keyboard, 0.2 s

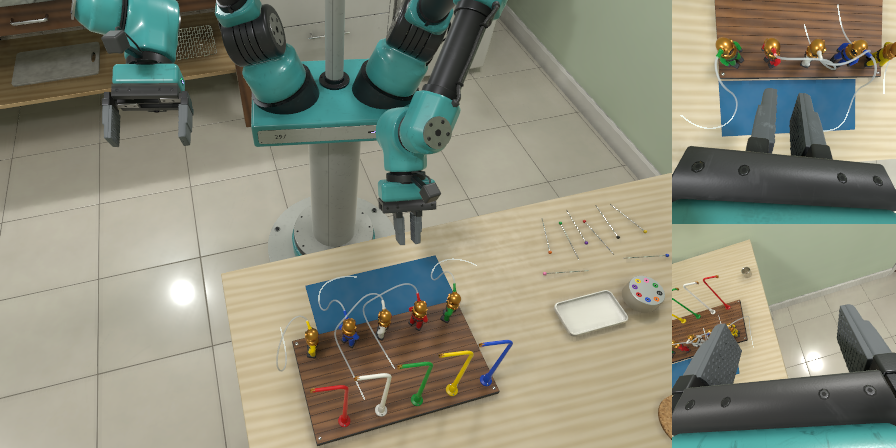R -275 518 561, 6 43 -90, -100 -4 -8, 94. L 139 741 539, 7 77 -64, -99 1 -10, 17. Camera 935, 1 79 61, 100 -1 0

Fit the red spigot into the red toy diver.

L> r3 w1 i1
